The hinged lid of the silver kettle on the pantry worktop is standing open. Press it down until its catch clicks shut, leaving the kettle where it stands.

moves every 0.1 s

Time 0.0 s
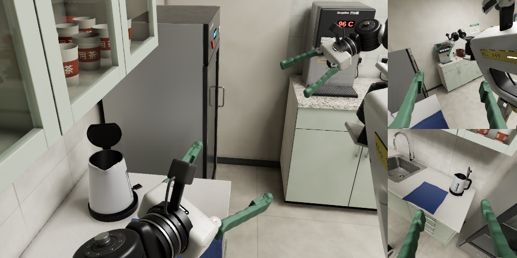C527 R579589511414550486465463586124e702599506 L518581372555507583576536446124e522613259

R500500500500500500460
R493502502499500499460e494500510
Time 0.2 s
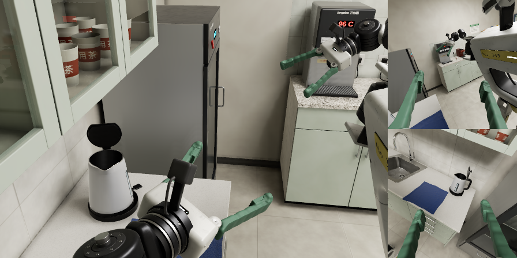C527 R579589511414550486465464586120e702599506 L518581372555507583576536446124e522613259

R483506505498501498460e484496521
R470510508498502496460e477488531
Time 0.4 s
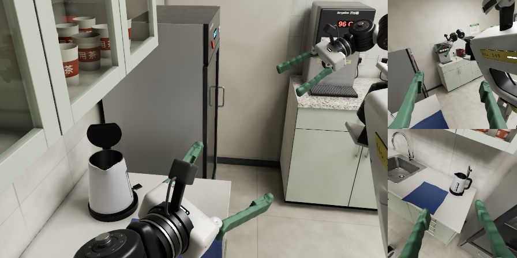C527 R574590512415551486465466587094e699599511 L518580372555507583576536446124e522613259

R459515511497502495460
R453518512496503494460
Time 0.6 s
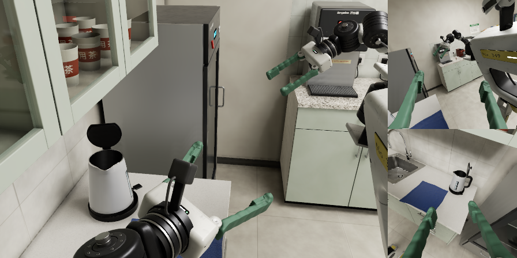C527 R565594515417555485464470588065e693595519 L518581372555507583576536446124e522613259

R451519511496504494460
R450519511496504495460
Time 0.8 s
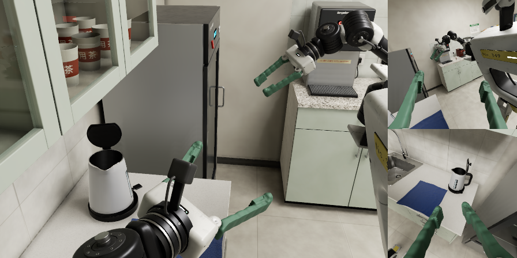C527 R554598518420558485465475590036e684589528 L518581372555507583576536446124e522613259

R450520511496504496460e453487532
R450520511497504496471e452492530
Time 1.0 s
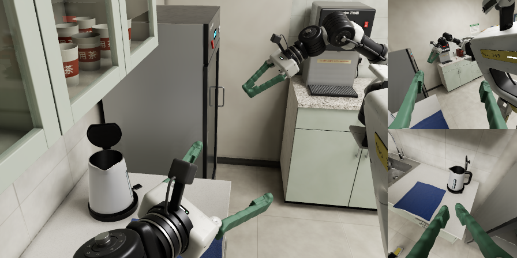C527 R543603520422560485467479592007e674586535 L518580372555507583576536446124e522613259

R450520511497504497500
R450521510497504497500
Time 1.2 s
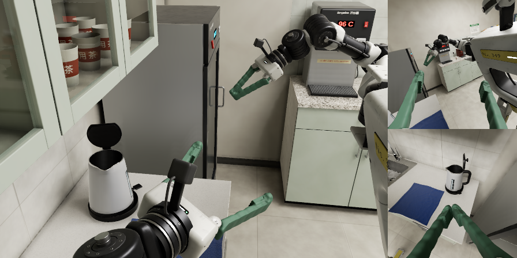C527 R532607523423562485468482593000e663584541 L518581372555507583576536446124e522613259

R450520510497504497500
R450520510497504498500
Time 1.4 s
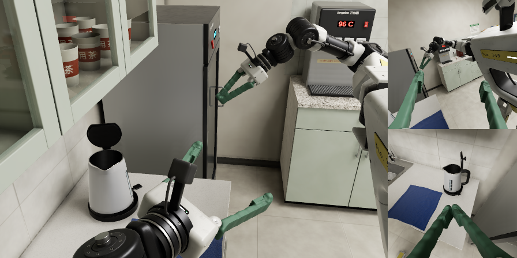C527 R521612525424564485470486594000e652583545 L518581372555507583576536446124e522613259

R449520510497505499500
R449520510497505499500
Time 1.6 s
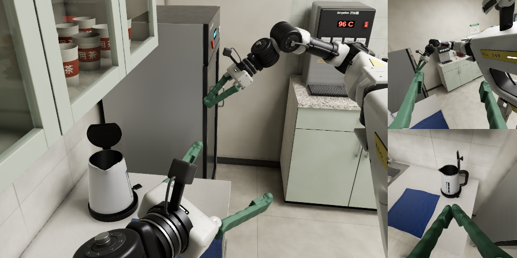C527 R510616527425564486473489595000e642583548 L518581372555507583576536446124e522613259

R449518510497505499500
R449517510498505499500
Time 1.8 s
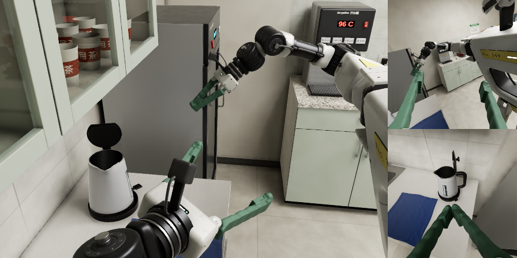C527 R499620529425565487475491597000e631585549 L518581372555507583576536446124e522613259

R449517510498505500500
R448516510498505501500e455507498
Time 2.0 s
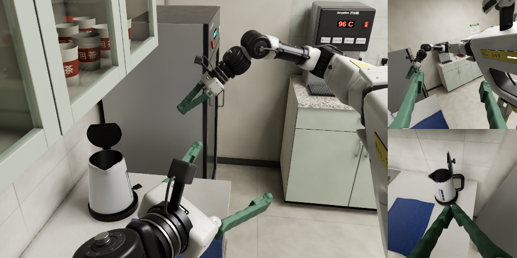C527 R487624531425565488478493597000e620587550 L518581372555507583576536446124e522613259

R448515511498505501500e457505496
R447512511498505502500
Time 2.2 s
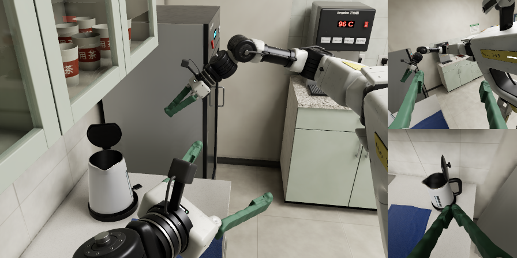C527 R476627534424564489481495598000e610588549 L518581372555507583576536446124e522613259

R447512511498505502500
R446509511498505502500
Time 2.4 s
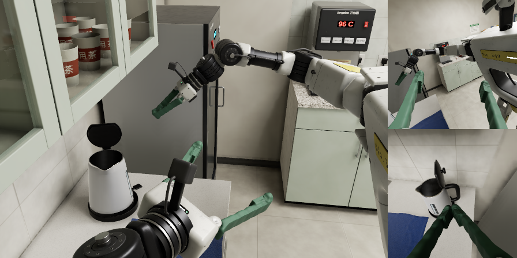C527 R464630536423563490485497599000e600589547 L518580372555507583576536446124e522613259

R446509511499505503500
R448507512499506503500
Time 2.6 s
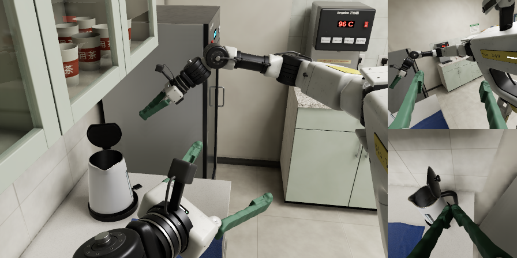C527 R453632539422562492488498599000e590591544 L518581372555507583576536446124e522613259

R449504512499506503500
R456502510499505504500
